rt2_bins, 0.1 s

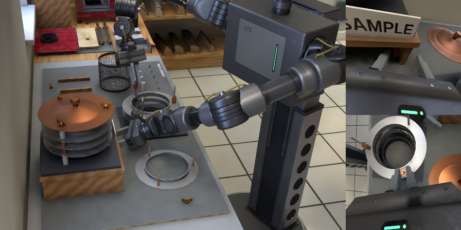R 410 -359 152, 8 49 -87, 99 -15 0, 15. L 610 -202 40, 70 -57 -43, -63 -78 0, 65. Base. Camera 1291 1017 1019, -52 -67 -53, -80 60 3

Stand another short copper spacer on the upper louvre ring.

0 128 128 121 128 128 128 255 128 128 128 128 128 128 104 128 128 128
